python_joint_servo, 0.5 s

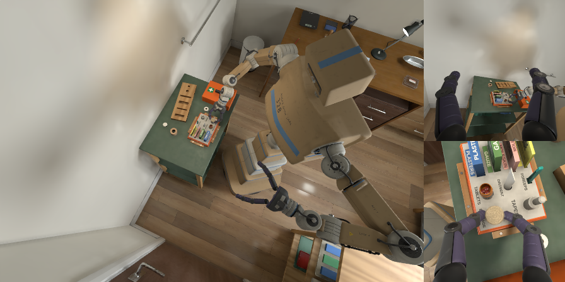R joints 4 45 -34 100 -37 -31 136, 357 -259 847, 42 33 -85, 62 -79 0, 29, tips 0 -23 146, 0 23 146. L joints 53 109 -63 142 10 13 -159, 358 258 1345, 65 -75 -7, -68 -63 37, 126, tips 0 75 146, 0 -74 147. Torso joints 647. Base. Camera 550 333 2075, -11 -34 -94, -97 22 4
right.servo_j([0.077, 0.783, -0.589, 1.749, -0.643, -0.547, 2.378])
right.gripper.move(0.029)
right.move_thumb(0.000, -0.023, 0.146)
right.move_index(0.000, 0.023, 0.146)
left.servo_j([0.933, 1.901, -1.096, 2.475, 0.171, 0.231, -2.769])
left.gripper.move(0.126)
left.move_thumb(0.000, 0.075, 0.146)
left.move_index(0.000, -0.074, 0.147)
torso.move(0.647)
base.move(0.000, 0.000, 0.000)

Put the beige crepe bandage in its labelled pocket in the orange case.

right.servo_j([0.083, 0.799, -0.574, 1.793, -0.682, -0.565, 2.424])
right.gripper.move(0.039)
right.move_thumb(0.000, -0.028, 0.146)
right.move_index(0.000, 0.028, 0.146)
